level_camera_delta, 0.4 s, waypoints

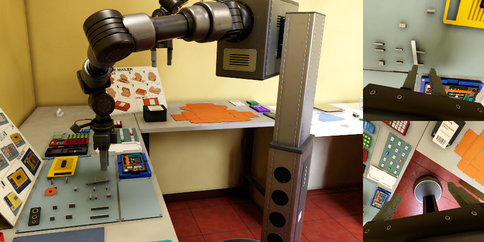R -90 140 1510, 0 100 0, 54 0 84, 110. L -245 422 964, 0 100 0, -10 0 99, 28. Base. Camera 476, 0 27 96, 100 -2 0

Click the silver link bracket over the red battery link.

R500500500 L489521472499466501500 B500500500
